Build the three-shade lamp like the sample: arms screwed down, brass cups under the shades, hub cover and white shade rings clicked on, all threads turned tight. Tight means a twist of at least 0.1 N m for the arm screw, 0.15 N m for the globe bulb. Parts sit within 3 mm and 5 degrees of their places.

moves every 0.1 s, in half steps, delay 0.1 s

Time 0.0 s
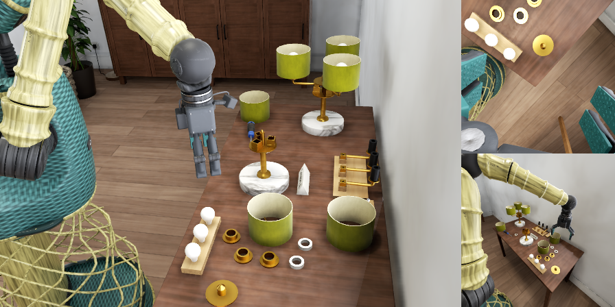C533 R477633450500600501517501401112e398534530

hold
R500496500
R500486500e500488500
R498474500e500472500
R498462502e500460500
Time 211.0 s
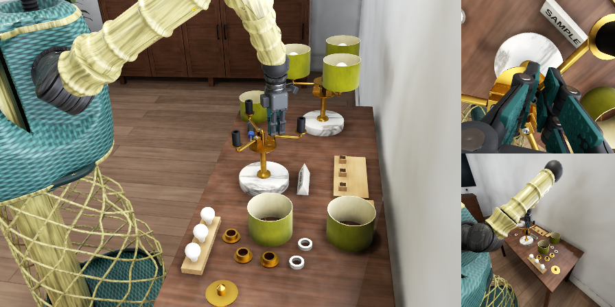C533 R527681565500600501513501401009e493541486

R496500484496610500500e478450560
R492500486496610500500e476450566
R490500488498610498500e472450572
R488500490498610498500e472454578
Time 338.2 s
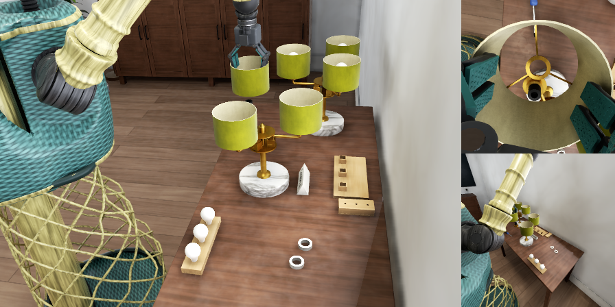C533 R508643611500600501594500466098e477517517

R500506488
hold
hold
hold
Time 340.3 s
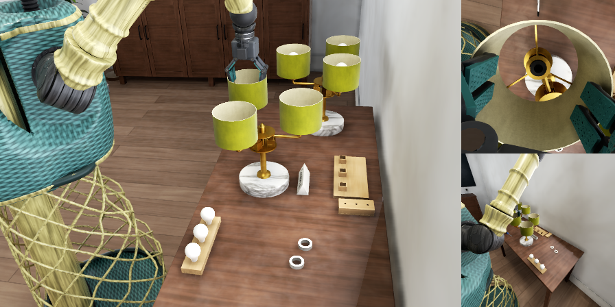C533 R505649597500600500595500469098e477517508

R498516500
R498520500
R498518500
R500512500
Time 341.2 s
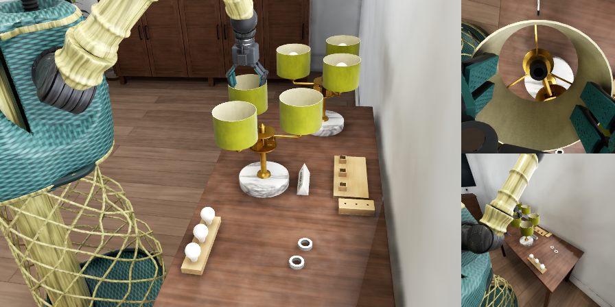C533 R505654597500600500595500469098e478518510

hold
R498500502
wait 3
R498500502500500502490
R498500502500500502490
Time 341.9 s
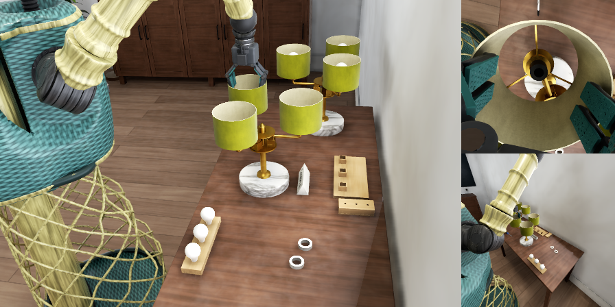C533 R505654597500600500595500469098e478518510

R500500500500500500490
R500500500500500500480
hold
R500500500
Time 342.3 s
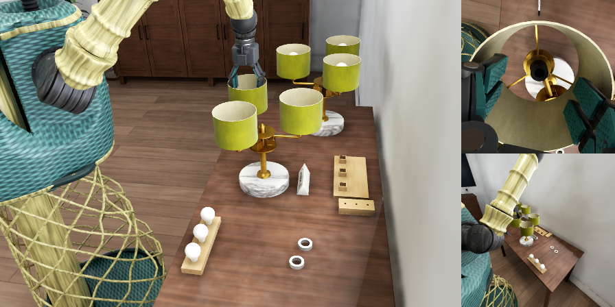C533 R505654597500600500595500469070e478518510

hold
hold
R500490500
R500476500
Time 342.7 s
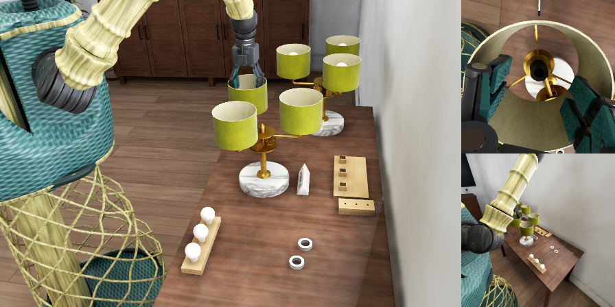C533 R505654597500600500595500469070e479518510

R500456496
R502438488500502500500e478482460
R510438466500504500484e478484442
R520458440500508500500e480490430
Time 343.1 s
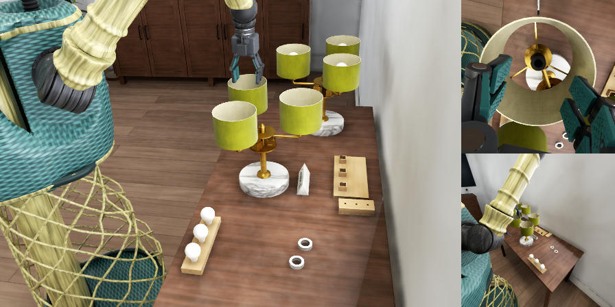C533 R506644595500600500595500469070e475515505

R528480418500512500500e482496422
R530494404498512500500e484504418
R532500398498512500500
R532502396500514500500
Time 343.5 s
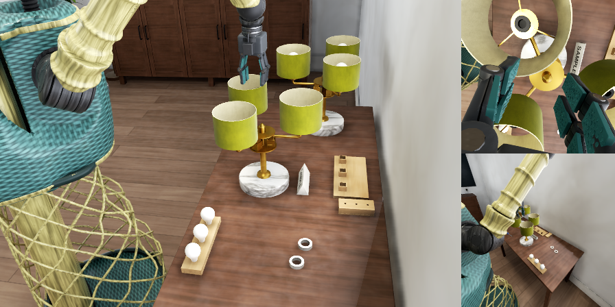C533 R512640577500600500592500461054e471514488

R532502396498514500500e480510418
R532502398498514500500e480514422
R534502398498514500500e476514426
R532504398498514500500e474516428
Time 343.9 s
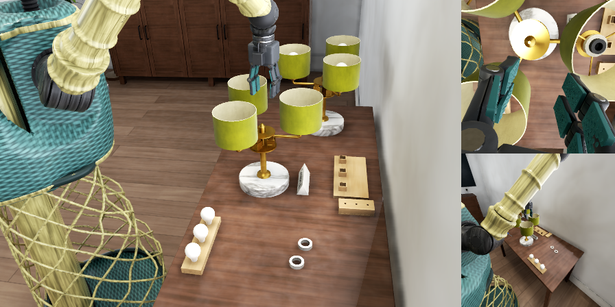C533 R519640554500600500587501452054e467517470

R530514404498512498500e480518436
R528530412498512498500e490520450
R526548422498510500500e500524464
R522568430498508500500e512530474
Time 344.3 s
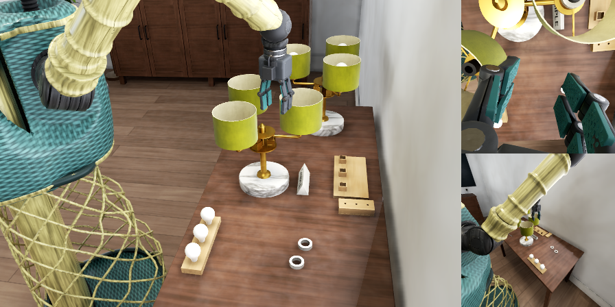C533 R525645534500600500583500444054e463522455

R520580436498508500500e520532482
R518586438498508500500e524534484
R518586438498508498500e524538486
R518586438500508498500
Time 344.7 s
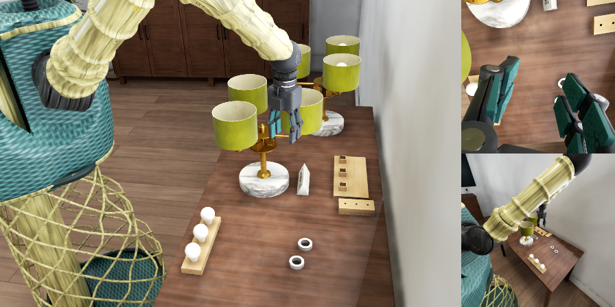C533 R530662520499600500579501439054e466529450

R520584438500508498500
R518586438500508500500e526542486
R518584440498508500500e526548484
R518586438498508498500e526550484
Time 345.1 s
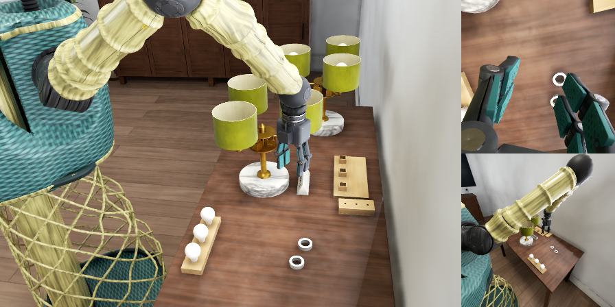C533 R534681506499600500575501434054e472539446

R518586438500510498500
R518584438500510500500
R520582440500508498500e524554488
R518580442500506498500e520556484
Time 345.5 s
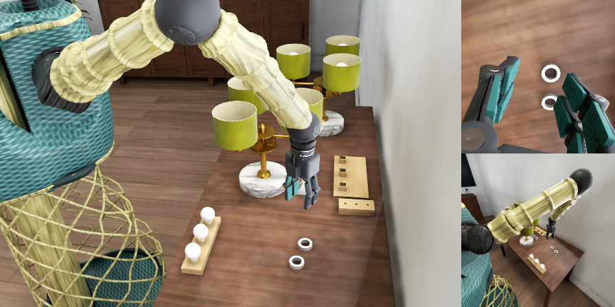C533 R539700492499600500570501429054e478550442

R514568450498506498500e516550486
R510548466e512536490
R506524482500502498500e508518498
R500508494500502500500e504504502
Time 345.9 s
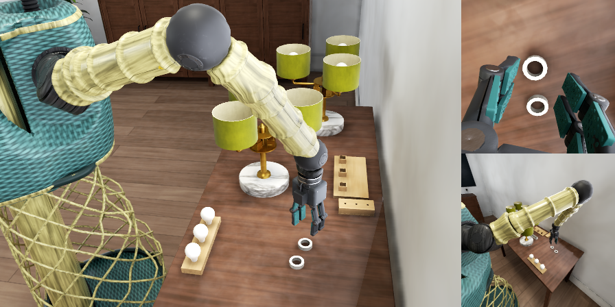C533 R542714482500600499568500427054e481561439

Re500500500
hold
hold
hold
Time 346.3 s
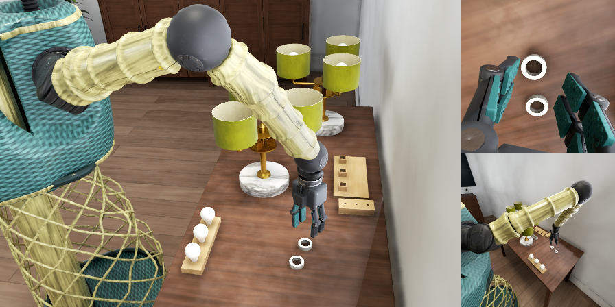C533 R542714482500600499567500426054e481562439

R498512502
R496524504
R494544504
R494556504502500498500
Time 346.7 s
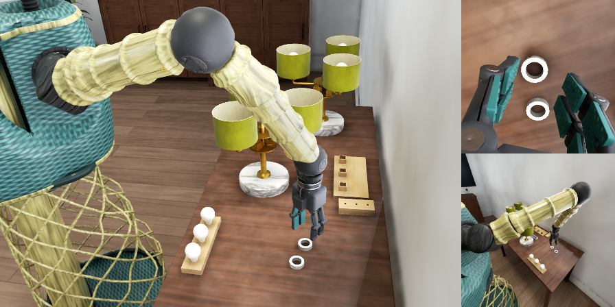C533 R541718482500600499567500426054e483563440

R492560504e524538512
R494552502e522534512
R496536500e516524510
R500518502e510514508
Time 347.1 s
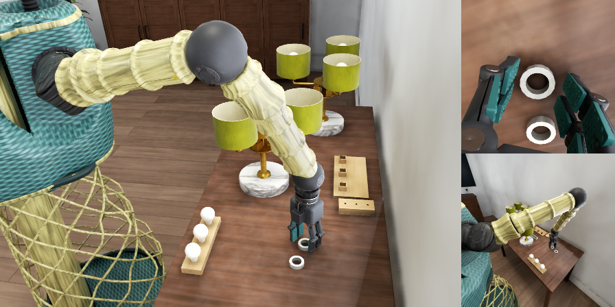C533 R540731483500600500567500426054e488570443

R500506502e504506504
R498500502e500502500
Re500500500
hold
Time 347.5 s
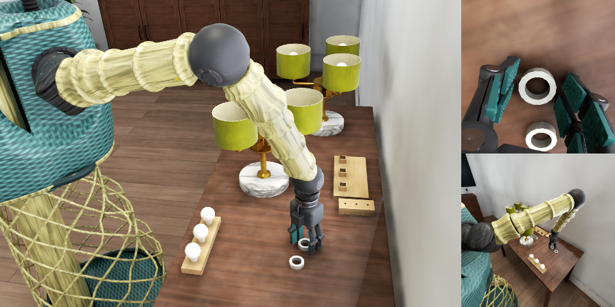C533 R540732483500600500567500426054e490572444

R498498500500500500474
hold
hold
hold
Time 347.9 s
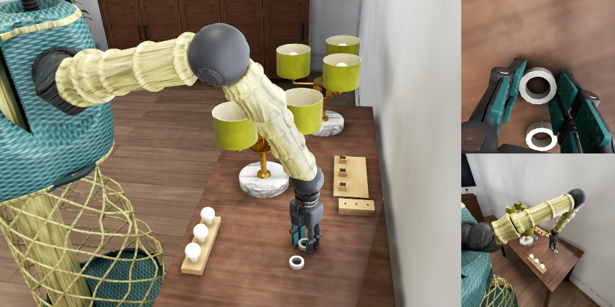C533 R540732483500600500567500426039e489572444

R500498502
R500492502
R500482502
R498468500
